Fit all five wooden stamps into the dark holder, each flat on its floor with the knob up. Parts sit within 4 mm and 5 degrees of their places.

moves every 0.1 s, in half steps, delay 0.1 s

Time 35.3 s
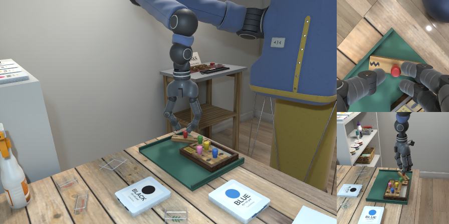C520 R509590461500600501598500479022t500477677i515521678m485521678e470465553

R503518500t500506500i500495500m500495500
R503510500t500506500i500495500m500495500
Rt500506500i500495500m500495500
Rt500506500i500495500m500495500
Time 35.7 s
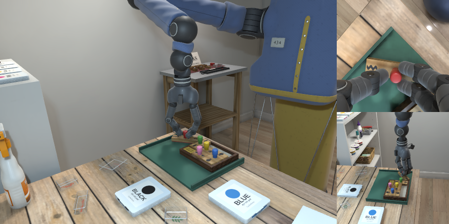C520 R509595461500600501598500479011t500483677i515517678m485517678e470468552

Rt500506500i500495500m500495500
Rt500502499i500498499m500499499
Rt500504497i500497498m500497498
Rt500506497i500496498m500496498
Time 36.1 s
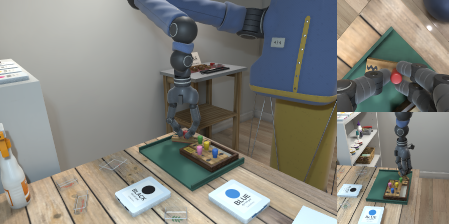C520 R509594461500600501598500479006t500486677i515515679m485514678e470468552

R503496500
R503484500t500505498
R503468500m500497499
R510446493500504500500e509470503
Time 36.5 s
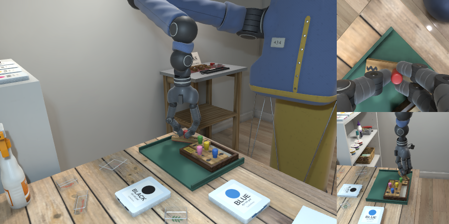C520 R509593461500600501598500479005t500487677i515515678m485514678e470467552

R520432483500510500500e514462494
R536440466500520500500e515472473
R550460451499530499500e516488452
R561480440500538497500e516500435
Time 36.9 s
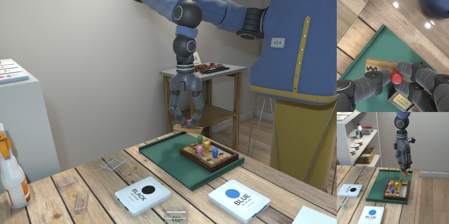C520 R515580455500600500595500468005t500487676i515515678m485514678e474459547

R568494435500542497500e519508426
R570498434499542499500
R567496437499540499500e526498430
R554498450499532499500e532478442
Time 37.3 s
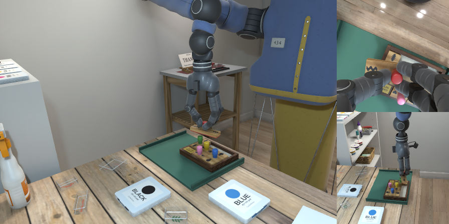C520 R527579443501600500582499443005t500487676i515515678m485514678e478460534

R542504463499524499500e522488457
R525520480499514499500e505514474
R510534493499506499500e496528487
R503534497
